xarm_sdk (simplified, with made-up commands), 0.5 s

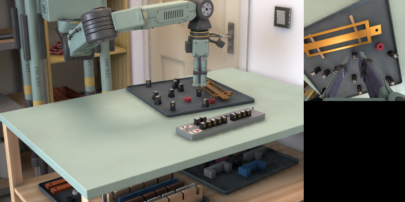R 528 338 63, 0 0 -100, 94 -35 0, 23. Base. Camera 2009 -460 534, -88 37 -31, 39 92 -2
arm.set_servo_cartesian([527.8, 337.9, 63.1, -180.0, 0.1, 69.4])
arm.set_gripper_position(165)
base.move(0.0, 0.0, 0.0)

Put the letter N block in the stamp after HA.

arm.set_servo_cartesian([527.8, 337.9, 40.5, -180.0, 0.2, 69.0])
arm.set_gripper_position(66)
base.move(0.0, 0.1, 0.0)
